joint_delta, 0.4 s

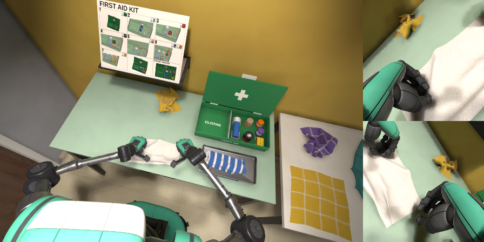R joints 46 49 -53 113 52 -62 15, 481 -110 77, 0 0 -100, 78 62 0, 8, tips 16 36 124, 21 58 125, 4 60 125, -12 59 122, -28 61 110. L joints 43 46 -64 116 20 -71 62, 466 112 15, 1 0 -100, -100 9 -1, 9, tips 15 -35 124, 20 -58 125, 4 -59 125, -13 -59 122, -28 -61 109. Torso joints 271. Base. Camera 150 -142 1019, 48 7 -87, 24 -97 5

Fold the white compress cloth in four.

R538468462434616529301492t501507498i500497500m500498499r500501500l500501500 L500500499498500500499501t499500500i501499500l500499500 B500500500
